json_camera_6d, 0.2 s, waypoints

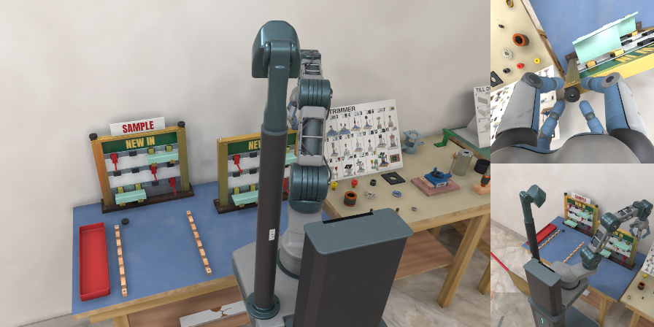R 222 -159 1611, -2 83 56, -65 -44 63, 47, tips 0 -33 157, 34 0 157, 0 33 157, -34 0 158. Base. Camera 1096, 2 -83 -55
{"arm": {"position": [0.222, -0.159, 1.611], "rotation": [-0.762, 0.351, -0.545, -0.647, -0.435, 0.626], "gripper": 0.047, "thumb": [0.000, -0.033, 0.157], "index": [0.034, 0.000, 0.157], "middle": [0.000, 0.033, 0.157], "ring": [-0.034, 0.000, 0.158]}, "base": [0.000, 0.000, 0.000]}

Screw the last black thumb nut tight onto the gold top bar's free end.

{"arm": {"position": [0.221, -0.167, 1.605], "rotation": [-0.762, 0.348, -0.546, -0.648, -0.431, 0.629], "gripper": 0.047, "thumb": [0.000, -0.034, 0.157], "index": [0.033, 0.000, 0.157], "middle": [0.000, 0.033, 0.157], "ring": [-0.034, 0.000, 0.157]}, "base": [0.000, 0.000, 0.000]}
